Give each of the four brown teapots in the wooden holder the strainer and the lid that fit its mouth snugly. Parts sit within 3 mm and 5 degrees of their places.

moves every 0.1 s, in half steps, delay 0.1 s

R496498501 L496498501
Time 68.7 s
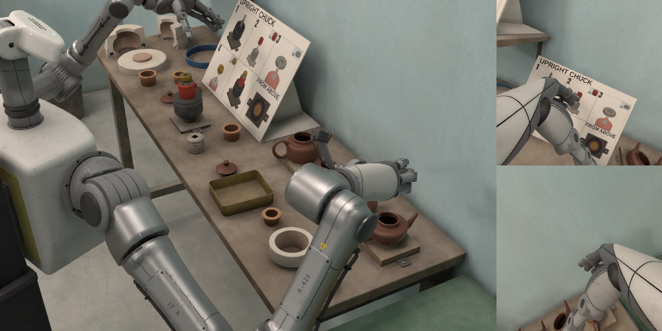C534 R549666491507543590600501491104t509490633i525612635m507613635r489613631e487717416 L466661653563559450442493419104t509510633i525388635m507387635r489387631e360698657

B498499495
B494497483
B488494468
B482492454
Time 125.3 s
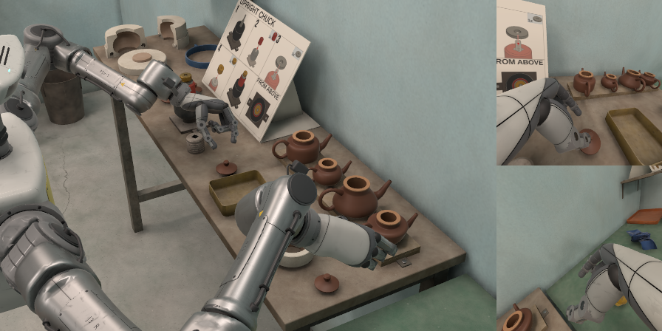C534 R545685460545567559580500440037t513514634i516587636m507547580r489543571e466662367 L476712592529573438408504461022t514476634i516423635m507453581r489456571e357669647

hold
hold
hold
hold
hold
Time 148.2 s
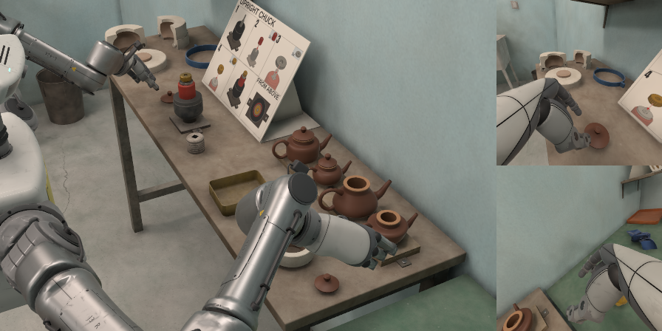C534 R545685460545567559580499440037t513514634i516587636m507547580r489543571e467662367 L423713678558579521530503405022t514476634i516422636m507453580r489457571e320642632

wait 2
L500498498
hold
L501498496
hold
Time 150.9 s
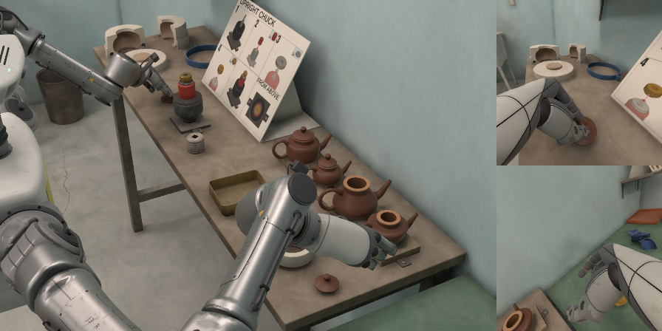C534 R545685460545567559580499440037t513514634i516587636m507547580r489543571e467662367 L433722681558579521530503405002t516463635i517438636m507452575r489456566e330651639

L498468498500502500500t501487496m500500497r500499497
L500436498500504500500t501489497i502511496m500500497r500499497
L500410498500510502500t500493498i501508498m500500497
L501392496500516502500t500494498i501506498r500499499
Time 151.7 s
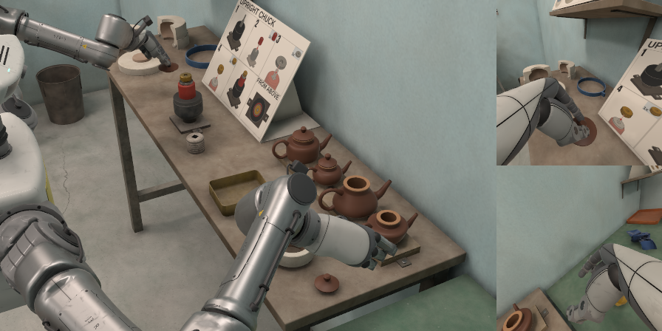C534 R545685460545567559580499440037t513514634i516587636m507547580r489543571e467662367 L435693679559580513516504401003t516464635i517438636m507452571r489454563e322641632

L545420445500518502500t501489497i502509497m500500499r500500499
L555436433500520502500t501488497i502510497m500500498
L564456426500520502500t501487496i502511496m500499498r500499498
L567470421502520502500t501487496i502513496m500499498r500499498
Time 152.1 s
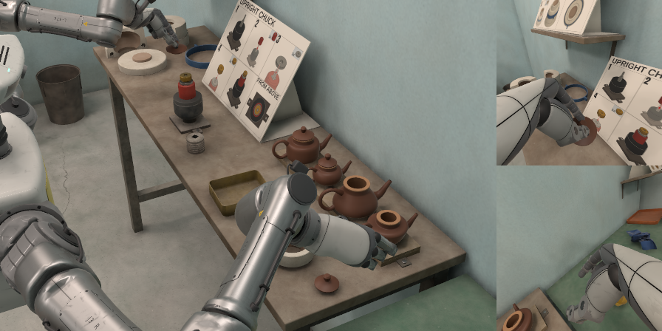C534 R545685460545567559580499440037t513514634i516587636m507547580r489543571e467662367 L443677669559581506503505400003t516464634i517438636m507452571r489454563e325642634

L569482419502520502500t501487496e566514527
L569490419500518500500t501487496
L569494417500520500500t500489497i501511496
L569500417500520502500t501488496i501512495
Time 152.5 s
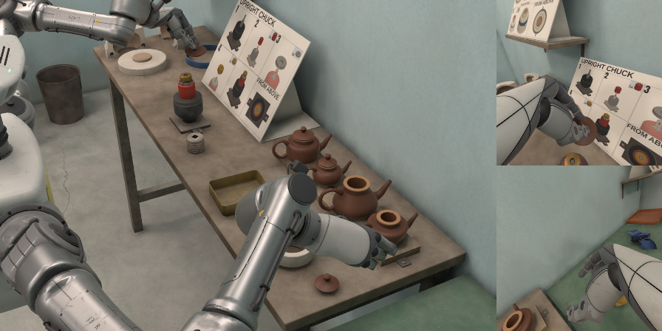C534 R545685460545567559580499440037t513514634i516587636m507547580r489543571e467663367 L460671650558582497487506401003t516463634i518438636m507451568r489453561e339645640

L569504417500520502500t501487496i502513495
L569508417500520500500t501487496i502513496
L569508419500520500500t501487496i502512496
L569508419500520502500t501487496
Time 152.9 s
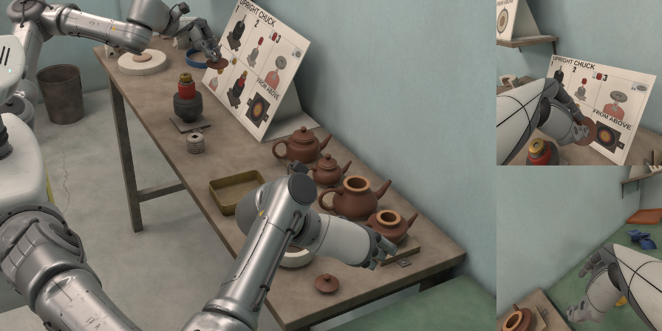C534 R545685460545567559580499440037t513514634i516587636m507547580r489543571e467662367 L475672631555583489472506404003t516463634i518438636m507451568r489453561e357649644

L569512417500520502500t501487496e595514498
L567514417500518500500t501487496e592512492
L567514419500518500500t501487496e589514488
L567514419500520502500t501487496e592516482
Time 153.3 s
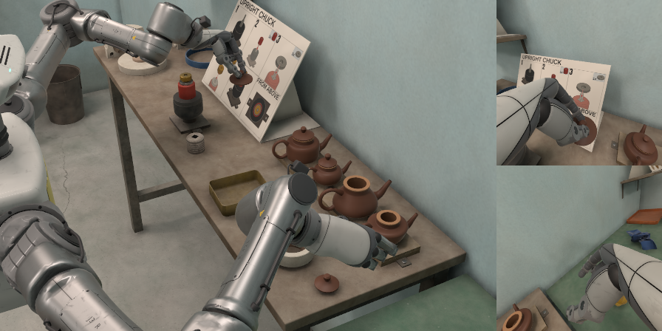C534 R546685460545567559580499440037t513514634i516587636m507547580r489543571e467662367 L491675612552584481459506409003t516464634i518438636m507451568r489453561e378652643

L567514419500520502500t501487496e593516476
L567516419500520500500t501487496e589518472
L567518419500520500500t501487496e586520469
L567520419500518500500t501487496e583518465
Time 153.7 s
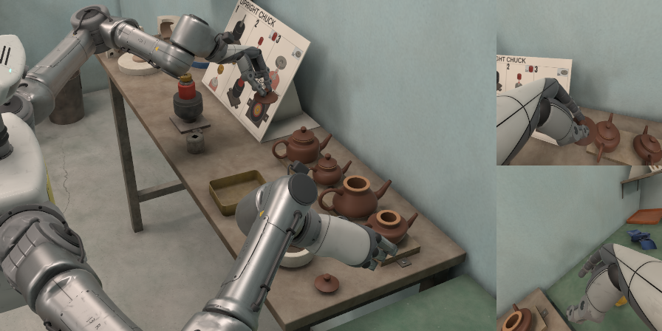C534 R546685460545567559580499440037t513514634i516587636m507547580r489543571e467662367 L506679594547585475445505416003t516464634i518438636m507451568r489453561e397655638

L567518419500518500500t501487496e579516462
L565518420500520500500t501487496e578518456
L565520422500520500500e575520452
L565520422500518500500e572518449
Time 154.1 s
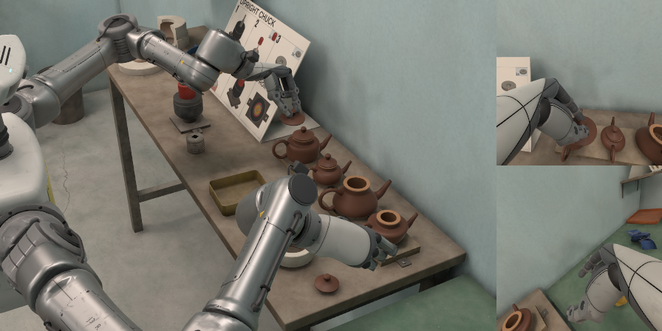C534 R546685460545567559580500440037t513514634i516587636m507547580r489543571e467662367 L521684575541586468434504425003t516464634i518438636m507451568r489453561e415658629

L565522422500518500500e571516443
L565524422500518500500e565518442
L567524421500520498500e562518438
L566524423500518498500
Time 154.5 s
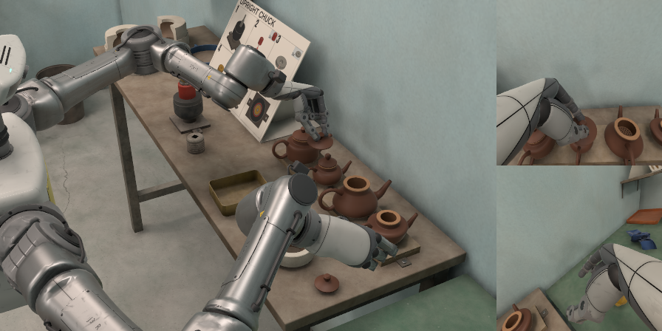C534 R546685459545567559580500440037t513514634i516587636m507547580r489543571e467662367 L536689557534586463423503436003t516464634i518438636m507451568r489453561e431661617

L559522431500516500500
L552520438500514500500
L539514455
L522508474
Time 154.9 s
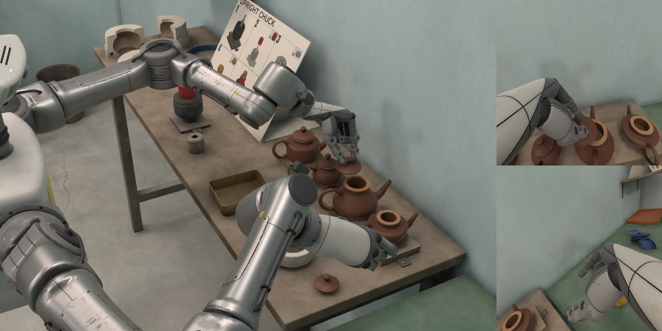C534 R546685459545567559580500440037t513514634i516587636m507547580r489543571e467662367 L550695541528587459415502447003t516464634i518438636m507451568r489453561e442664602

L508502490
Lt501489497i501510497
Lt501492498i500507498
Lt501494498i500506498m500501501r500501501
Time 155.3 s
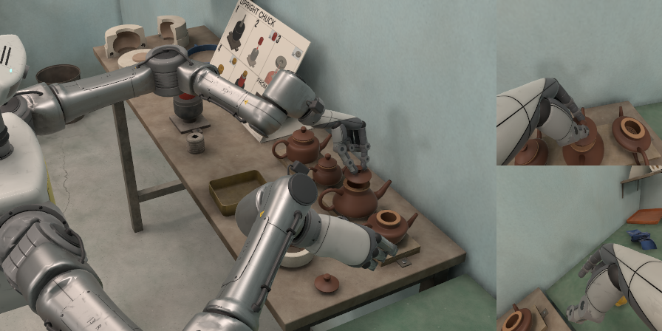C534 R545685460545567559580500440037t513514634i516587636m507547580r489543571e467662367 L553696537528587459415503447003t516464634i518438636m507451568r489453561e445665598

Lt501493498m500501503r500501502
Lr500501503
L496498503
L494498503
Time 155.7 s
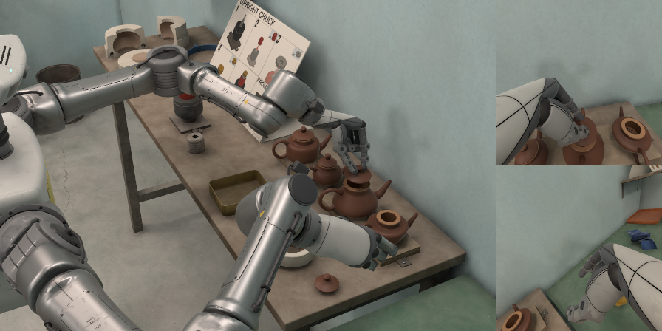C534 R546685459545567559580500440037t513514634i516587636m507547580r489543571e467662367 L553696537529587459415503447003t516464634i517438636m507452571r489454562e445665598

L494496503
hold
hold
hold
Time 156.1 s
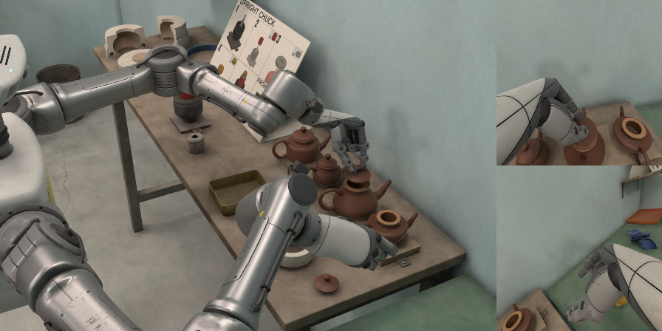C534 R546685460545567559580500440037t513514634i516587636m507547580r489543571e467662367 L553696537529587459415503447003t516464634i517438636m507452571r489454564e445665599

L496506501
L496512501
L498514500
L498512500e502506498
L498510498e503504495
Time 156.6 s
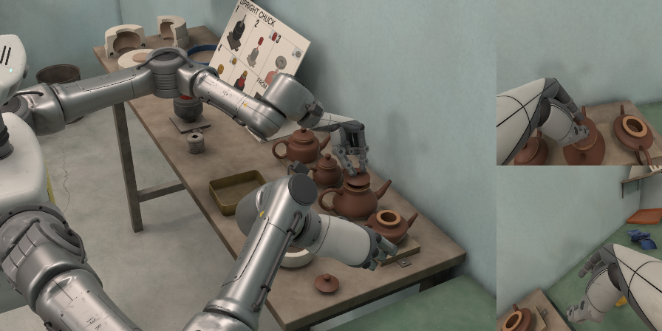C534 R546685460545567559580500440037t513514634i516587636m507547580r489543571e467662367 L553699537529587459415503447003t516464634i517438636m507452571r489454564e445667599

L498508498498500498500e502506498
L496506501493500495500e497518507
L495504505489500494500
L494506509484500491500
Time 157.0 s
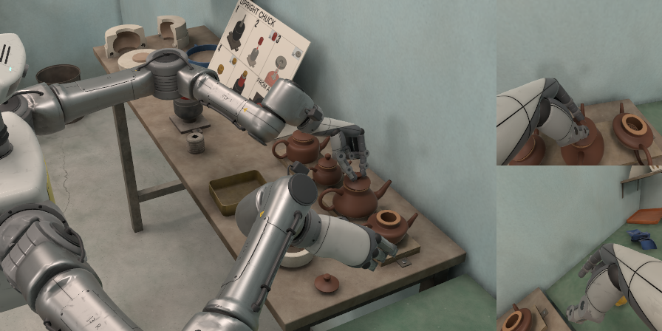C534 R546685459545567559580500440037t513514634i516587636m507547580r489543571e466661367 L553701536530585457415503447003t516464634i517438636m507452571r489454564e444669600

L492508510484500489500
Lt500492498i501507498m500500501
L496500501496500499500t500492498
Lt500493498
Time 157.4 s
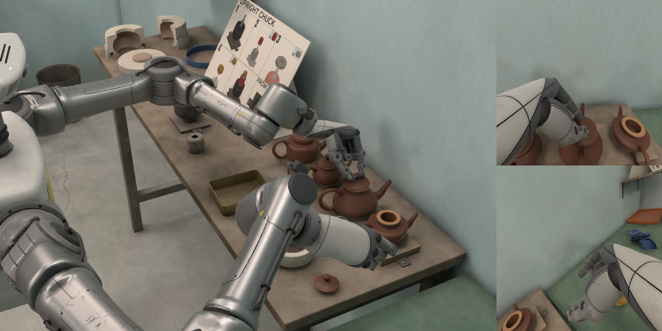C534 R545685460545567559580500440037t513514634i516587636m507547580r489543571e466661367 L552702538535579449416503446003t516464634i517437636m507452571r489454564e442675604

Lt500493498
R496500503t500499500i500498500 Lt500495499i501505499
R487518508500498500500t500503500i500495500 Lt500498500i500502500
R478536512500492500500t501506500i500492500 L498496502t500501500i500499500
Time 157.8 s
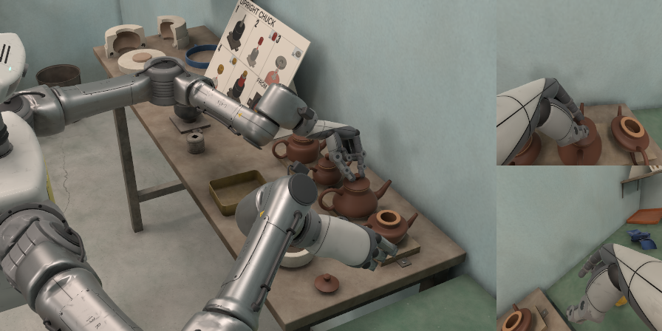C534 R545685460545567559580500440037t512513634i516587636m507547580r489543571e467662367 L552702537535579449416502446003t516463634i517437636m507452572r489454564e442675604

R476544512498480500500t501509500i500495500
R478542512496468501500t501508500i500494500 L496494501t500501500
R478540512496462499500t500501500i501494499 L494488501i500499500
R478538512496460499500t499497500i500498500 L495480505t499503500i499497500
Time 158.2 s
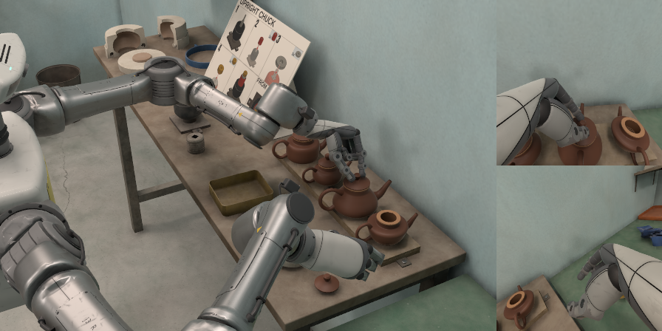C534 R541695462536568564588499452026t514521634i516580636m507547580r489543571e463661364 L552702538535579449416502446005t516465635i517436636m507452572r489454564e442675604

R478540512496460501500t500499500i500499500 L493472507t499506499i499492499m500500502r500501502
R478540512496462501500 L488464510t499507499i499491499m500502504r500502505
R478540514496462501500t500506499i500494499r500500499e495506497 L465462520500498498500t500504500m499501505r500501505e481476528
R476540514496462499500t500502500i500500499r500500501e500518498 L441462533498496498500i500498500m499500505r500501505
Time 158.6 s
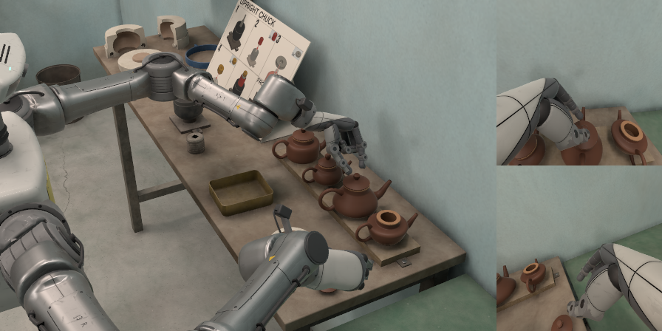C534 R536704465517570569598498479025t514520634i516577636m507547580r489543571e458658362 L551696539535578449416503446013t515470634i516430635m507453574r489456566e441672605

R476534514498472498500i500500499 L424454542496492499500m500500502
R478532514498482500500t500501501i500503501r500500501 L416444543493486497500m500500502
R485520509 L412440544493484495500m500500502r500500501
L414438543493484497500
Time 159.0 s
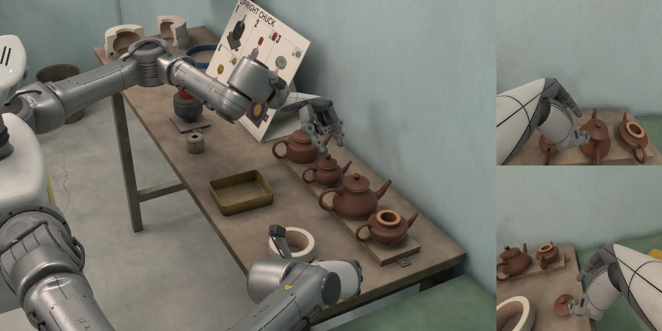C534 R531713468502572569600497500023t514523634i516576635m507547580r489543572e458661362 L537686547541576449420503440016t515472634i516427636m507453578r489457571e431668617

Rt500501500 L416436543493484497500e443464545
L418436541493484497500
L418436541493484497500
L416436543491482497500
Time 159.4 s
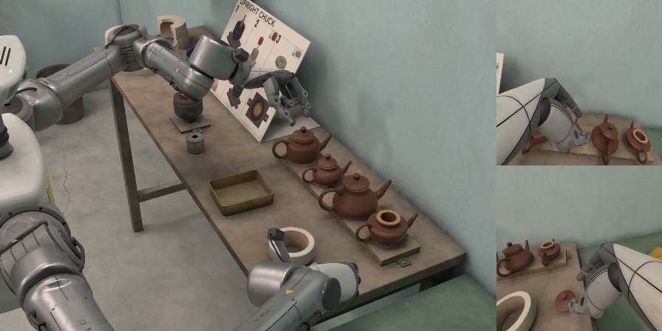C534 R530714469501572569600498501022t514524635i516577636m507547580r489543572e459662362 L519673557550572451428503430016t515472634i516427636m507453580r489457571e418661628

L418436543493484497500
L423440538493486497500
L438454531496490499500e447470522
L454468524e458474514
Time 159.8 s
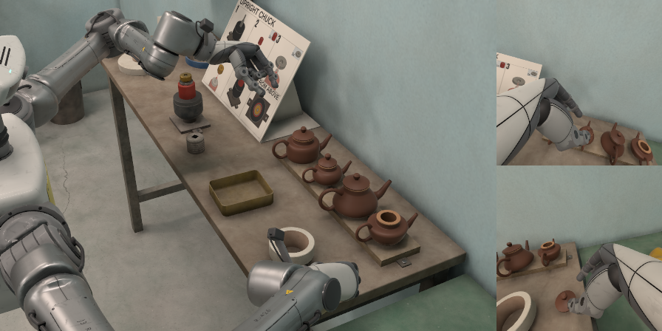C534 R530714469501572569600498501021t514524635i516577636m507547580r489543572e459662362 L504661565557568454437501423016t515472634i516427635m507453580r489457571e404655635

L474482513e475486508
L491494506
hold
hold
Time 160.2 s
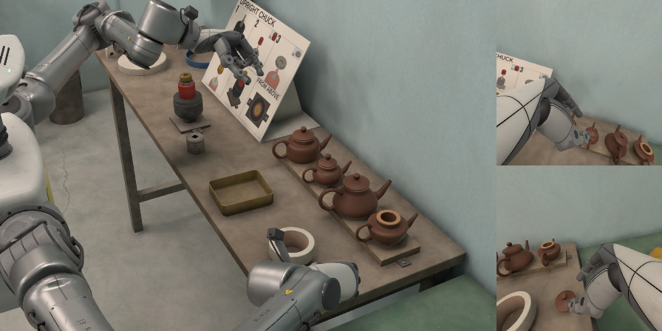C534 R530714469501572569600498501021t514524635i516577636m507547580r489543572e459662362 L496655569559567455439500421016t515472634i516427635m507453580r489457571e398651637

hold
hold
R496498503 L496498501
R496498503
hold
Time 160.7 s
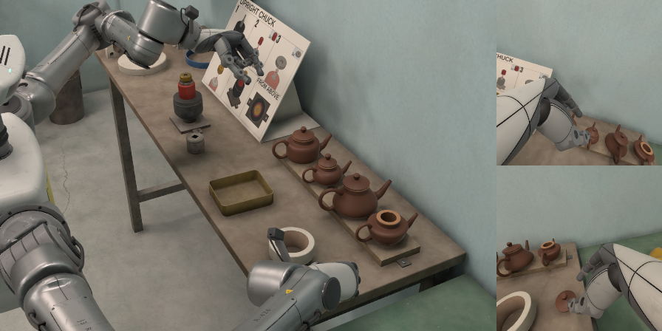C534 R530714469501572569600498501021t514524635i516577636m507547580r489543572e459662362 L496655569559567455439500421016t515472634i516427635m507453580r489457571e398651637

hold
R497510515t501505500i500495500
R497524529t501506500i500493500
R500530535t501506500i500493500
R500530535t501505500i500493500
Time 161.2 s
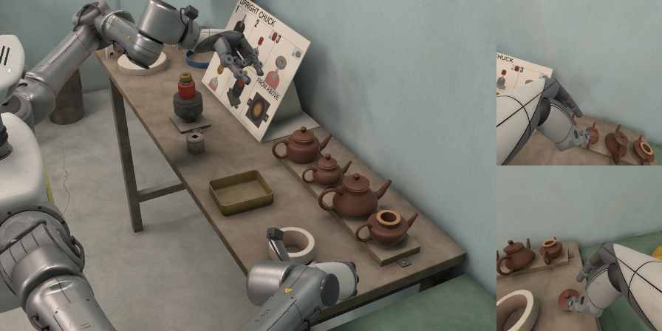C534 R530716472501572569600498501016t515528635i517574636m507547580r489543572e461667363 L496655569559567455439500421016t515472634i516427635m507453580r489457571e398651637

R499524529500500498500t501505500i500493500
R497516519t501505500i501493500
R495506509t501505500i501492500
Rt501505500i501493500
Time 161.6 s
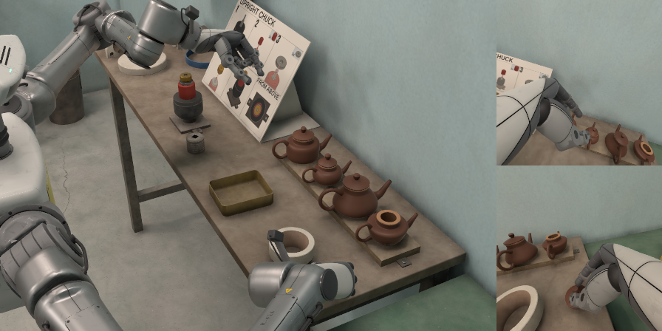C534 R531722478501572569600497501005t516534634i517565636m507547580r489543572e466677365 L497655569559567455439500421016t515472634i516427635m507453580r489457571e398651637

R498498500t500501500i500496499
Rt501506498i501493497m500500499r500500499
Rt501511496i502489495m500500497r500500497
Rt501513495i502488495m500500496
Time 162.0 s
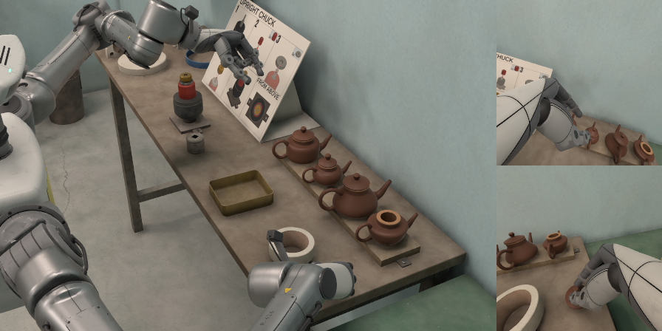C534 R530723478501572569600497501003t516535635i517562636m507547580r489543572e466677366 L496655569559567455439500421016t515472634i516427635m507453580r489457571e398651637

Rt501512496r500500497
Rt501512496m500500497r500500497
Rt501511497m500500497r500500497
hold
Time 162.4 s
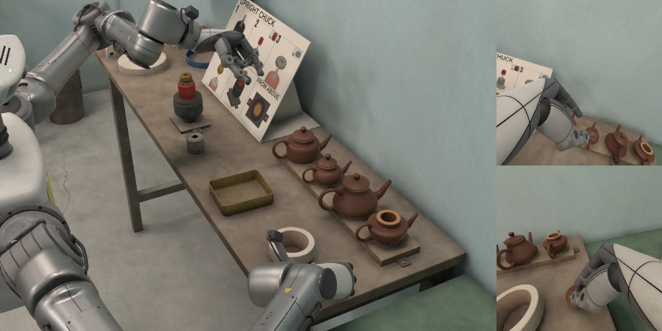C534 R531723478501572569600497501002t516536634i517561635m507547576r489543568e466677366 L496655569559567455439500421016t515472634i516427635m507453580r489457571e398651637

Rt501511497m500500497r500500497
Rt501512497m500500497
R498494502t501512497m500500497r500501497
R503474508t501512496m500500497r500501497
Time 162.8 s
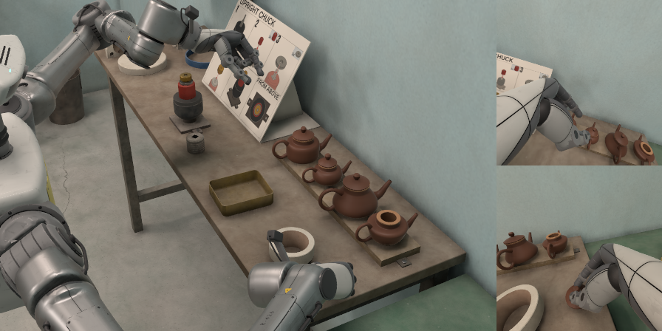C534 R531723478501572569600497501002t516536634i517561635m507547572r489543564e466677366 L496655569559567455439500421016t515472634i516427635m507453580r489457571e398651637

R513452514500502500500t501512496m500501497
R530436529496512501500t501512496r500501498
R542428545492522501500t501512497m500501498r500502499
R552430556492526501500t501512497
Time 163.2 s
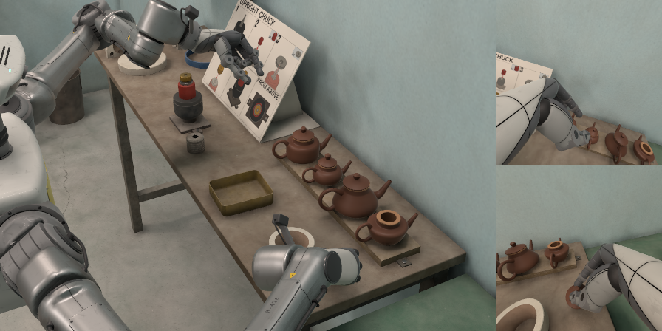C534 R534714481504573568600497497003t516536634i517561635m507548568r489545561e470677369 L496655569559567455439500421016t515472634i516427635m507453580r489457571e398651637

R559436561492528499500t501512497
R564444566490530500500t501512496
R567452567490530500500t501512496
R567468569490528500500t501512496
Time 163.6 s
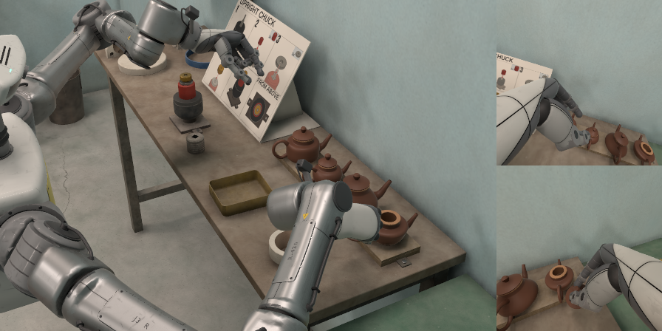C534 R548701494516577562597498477003t516536634i517561635m507548567r489546561e487680388 L497655569559567455439500421016t515472634i516427635m507453580r489457571e398651637

R564484566490526500500t501512497
R552500552494518499500t501512497
R534512535t501512497
R517510515t501512496
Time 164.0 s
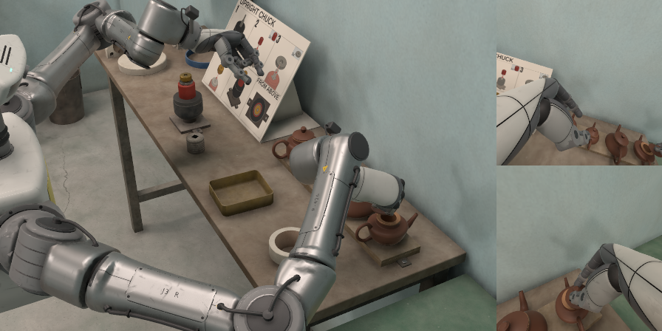C534 R563698507524581553592498461003t516536634i517561635m507548567r489546561e499680410 L497655569559567455439500421016t515472634i516427635m507453580r489457571e398651637

Rt501512496
R498498500t501512496
Rt501512497i502489497
Rt501512497
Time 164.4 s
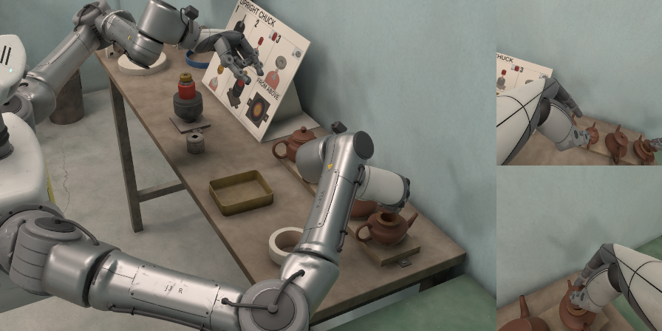C534 R565699509525581553592497461003t516536634i517561635m507548567r489546561e500680412 L496655569559567455439500421016t515472634i516427635m507453580r489457571e398651637

Rt501512496
Rt501512496
R500500498t501512497
Rt501511497i502488496
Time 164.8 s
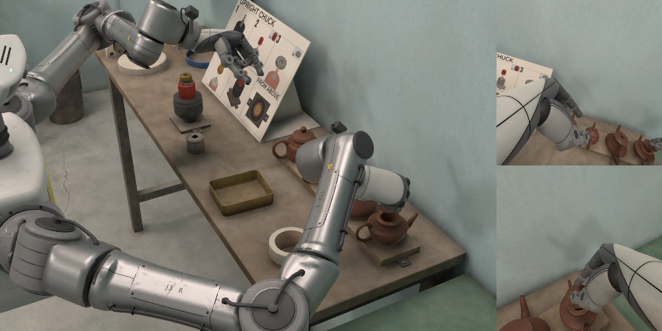C534 R565699509525581553592497461002t516537634i518562636m507548567r489546561e500680412 L496655569559567455439500421016t515472634i516427635m507453580r489457571e398651637

Rt501511497
Rt501511496
Rt501511496
R496500501t501511496
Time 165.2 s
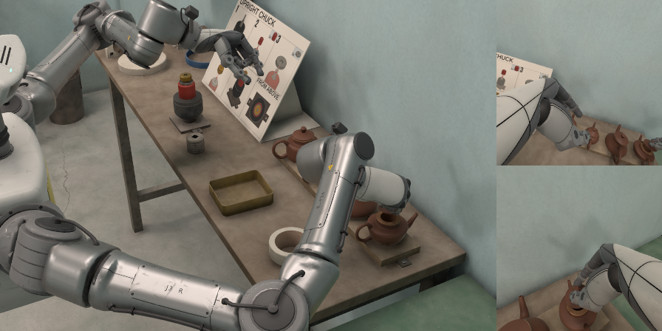C534 R566699509525581553592497461002t516537634i518562636m507548567r489546561e500681412 L496655569559567455439500421016t515472634i516427635m507453580r489457571e398651637

R496508501498500502500t501511497
R498514500t501511497
R498514500t501511497
R498512500t501511497
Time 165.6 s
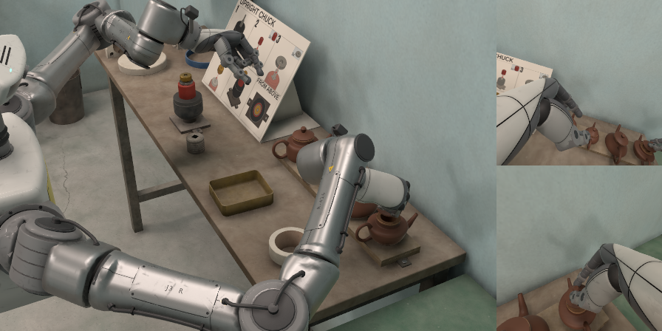C534 R566701509524582552592498461003t516536634i518562636m507548567r489546561e500681413 L496655569559567455439500421016t515472634i516427635m507453580r489457571e398651637

R498508502t501511497
R498506502504500499500
R497506496510500496500
R497506492515500493500
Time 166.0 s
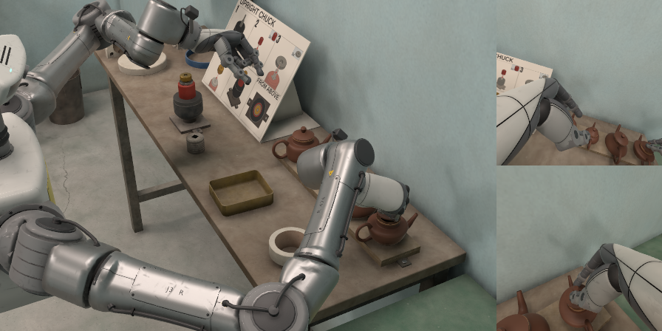C534 R566704510525581553592498461003t516536634i518562636m507548567r489546561e500683412 L496655569559567455439500421016t515472634i516427635m507453580r489457571e398651637

R494506491517500493500
R495506493515500493500
hold
R496498501
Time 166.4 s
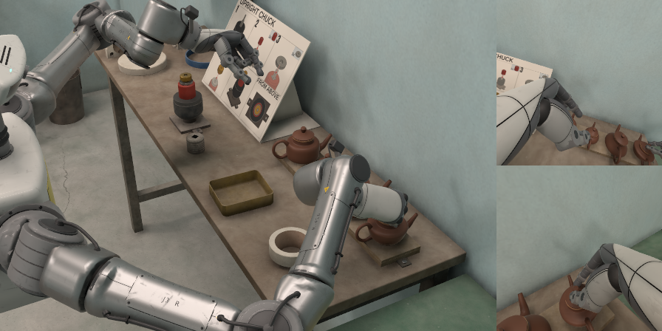C534 R565705508528574561592498460003t516536634i518562636m507548567r489546561e497687407 L496655569559567455439500421016t515472634i516427635m507453580r489457571e398651637

hold
hold
Rt501506499i501494498
R498496500t500499500i500499500
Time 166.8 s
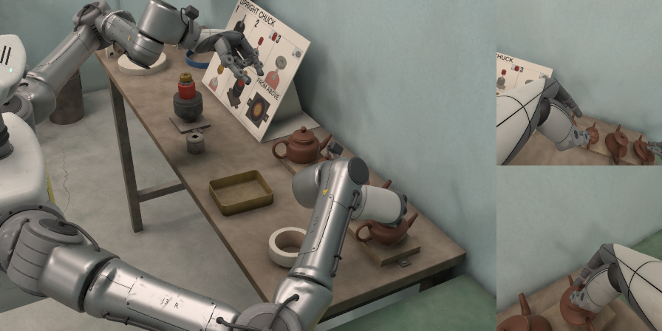C534 R565706508529573562592498460003t516536634i518562636m507548567r489546561e497687407 L496655569559567455439500421016t515472634i516427635m507453580r489457571e398651637

Ri500501500
R498494500
R497488496t500500499i500501500
R495480493t500499500i500501500
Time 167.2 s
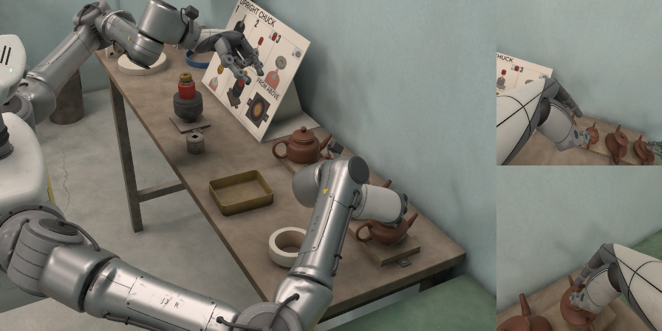C534 R565705508529573562592498460005t516534634i518564636m507548567r489546561e497687407 L496655569559567455439500421016t515472634i516427635m507453580r489457571e398651637

R494472491t499495500i499505500m500500501
R490464490t499492500i499510499m500500502r500498505
R469460485t498490500i498512499m500499507r500499506
R444456479t498489500i499512499m500499505r500499506
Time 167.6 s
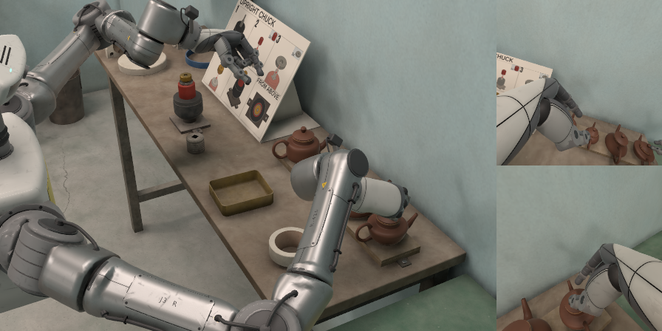C534 R564699506529573562592498460014t515529634i517570636m507548569r489545563e497684405 L496655569559567455439500421016t515472634i516427636m507453580r489457571e398651637

R426446472t498489500i499511500m499498508r500499506
R418438470t498490500i500510500m499500506
R418438470t499494500i500506500m500500506r500499503
R424442473t500498500m500501503e490470475
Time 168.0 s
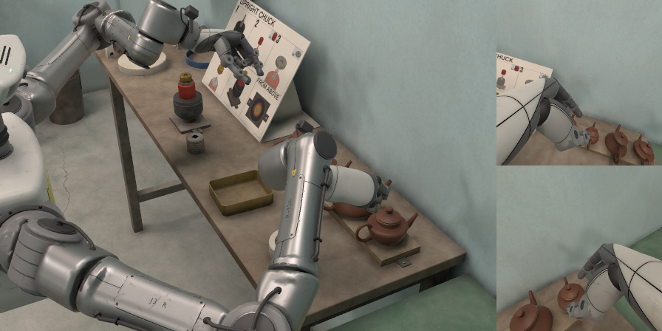C534 R550689501529572562592497460031t513517634i516583635m507546577r489544570e494677398 L496655569559567455439500421016t515472634i516427635m507453580r489457571e398651637

R437454477t500501500r500500501
R452468482
R474482492
R491492497
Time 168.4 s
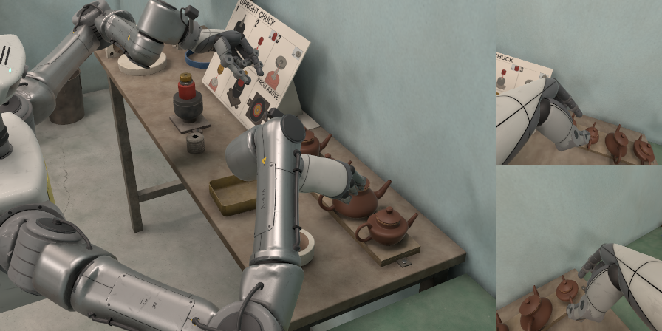C534 R536678496529572562592497460034t513516634i516585635m507547580r489544571e491671393 L496655569559567455439500421016t515472634i516427635m507453580r489457571e398651637

hold
hold
R496498501
hold
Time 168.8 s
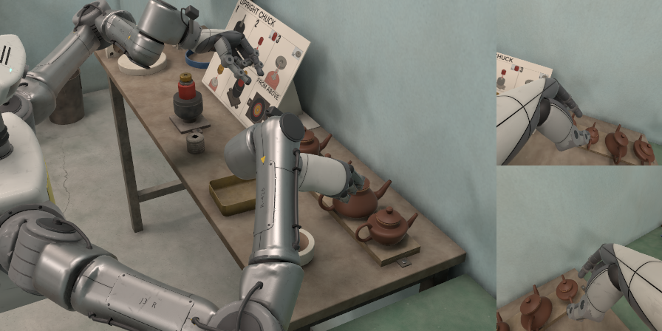C534 R536678496529573562592498460034t513516634i516585635m507547580r489544571e491670393 L496655569559567455439500421016t515472634i516427635m507453580r489457571e398651637

hold
hold
hold
hold
